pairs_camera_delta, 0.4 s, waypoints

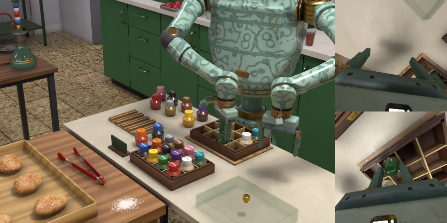R 217 88 1876, 1 91 41, -31 -39 87, 43. L 373 124 1667, 0 91 41, -86 -20 46, 110. Base. Camera 916, 0 -91 -41

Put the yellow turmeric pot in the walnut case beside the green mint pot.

R: position x=+0 y=-7 z=-4 rotation rx=+0.0 ry=+0.0 rz=+0.1 grip=+5 | L: position x=+0 y=+0 z=+0 | base forward=+0 left=+0 turn_left=+0.0
